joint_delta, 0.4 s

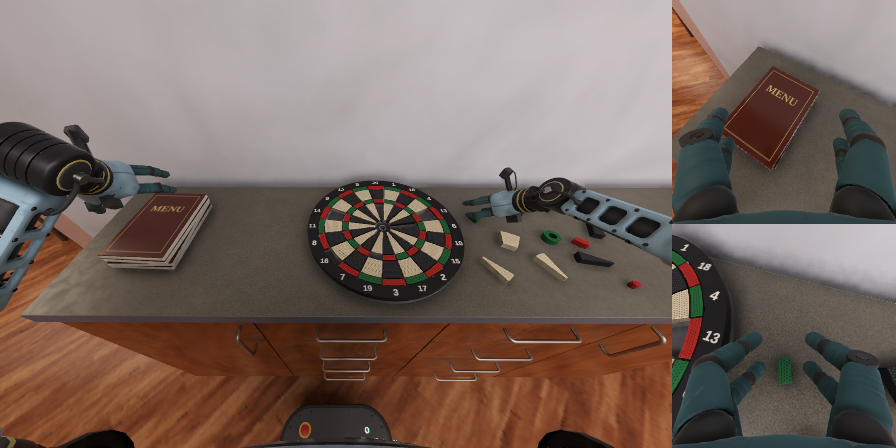R joints 91 65 -111 69 -60 31 -121, 646 -437 47, 64 22 -73, 32 -95 -1, 44, tips 19 -30 131, 19 30 131, -19 30 131, -19 -30 131. L joints 24 62 0 122 -140 99 -41, 510 434 218, 61 35 -71, 50 -87 0, 112, tips 19 66 131, 19 -66 131, -19 -66 131, -19 66 131. Torso joints 742. Base. Head 0 47. Camera 133 0 522, 68 0 -73, 0 -100 0

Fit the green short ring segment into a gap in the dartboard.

R477493506491510488480473t500515500i500486500m500485500r500515500
